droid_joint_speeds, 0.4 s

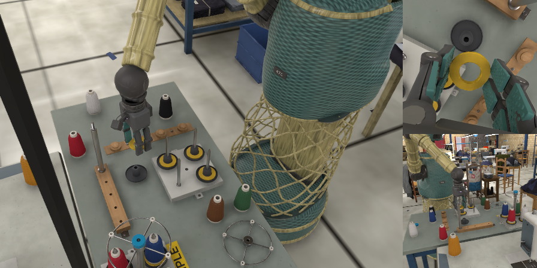R joints 137 5 26 96 -28 -49 36, 767 -48 132, -1 0 -100, -2 -100 0, 52. Torso joints 532. Base. Camera 1147 662 980, -47 -52 -71, -78 62 6

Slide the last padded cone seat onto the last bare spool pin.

[-0.24, -0.08, -0.02, -0.13, -0.06, 0.12, -0.04, 0.54, 0.000, 0.000, 0.000, 0.000]
